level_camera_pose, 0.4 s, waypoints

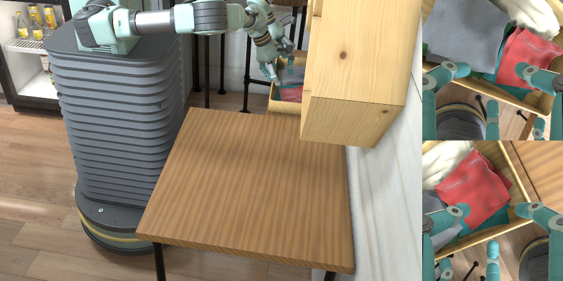R 245 730 1299, 45 89 -2, -85 43 -32, 64, tips 0 -40 147, 35 20 147, -34 20 147. L 275 730 1439, 42 89 -16, 65 -43 -63, 64, tips 0 40 147, 35 -20 147, -34 -20 147. Base. Camera 846, 0 62 79, 100 0 0
R561682575545589498415543468064t500500500i500500500m500500500 L569682610542589484565457437064t500500500i500500500m500500500 B500500500

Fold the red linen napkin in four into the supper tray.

R558681575541591498413539468070t500497500i502502500m497502500 L566681612539591485567461437070t500503500i503498500m497499500
